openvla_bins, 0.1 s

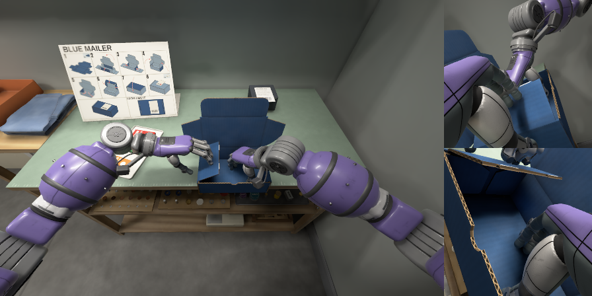R 63 87 582, 0 64 77, -65 -59 48, 59, tips 15 10 124, 21 84 126, 4 84 125, -12 86 121. L -69 54 515, 52 59 62, -85 46 27, 57, tips 15 -11 125, 21 -84 125, 4 -81 125, -13 -83 122. Base. Head 0 50. Camera 519, 0 -64 -77

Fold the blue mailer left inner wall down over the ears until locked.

128 128 128 128 128 128 161 128 128 128 128 128 128 128 128 128 128 128 128 131 131 132 135 125 140 155 128 128 128 128 128 128 128 128 128 128 128 128 128 128 128 128 128
